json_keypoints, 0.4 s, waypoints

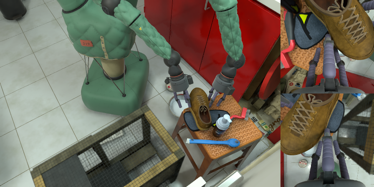R 378 521 510, 39 39 -84, 92 -19 34, 41. L 345 651 506, 36 -18 -92, 1 -98 20, 47. Camera 966 466 1451, -53 -16 -83, -21 98 -5
{"right": {"points": [331.3, 474.2, 609.8, 350.2, 526.3, 499.1, 406.3, 514.9, 520.0]}, "left": {"points": [302.2, 673.2, 615.4, 345.5, 618.3, 512.2, 345.0, 684.4, 498.8]}}

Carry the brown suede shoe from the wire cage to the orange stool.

{"right": {"points": [330.6, 480.0, 601.1, 349.4, 534.8, 491.6, 405.4, 523.2, 512.4]}, "left": {"points": [304.7, 666.5, 601.0, 347.6, 608.4, 499.3, 347.5, 674.5, 484.1]}}
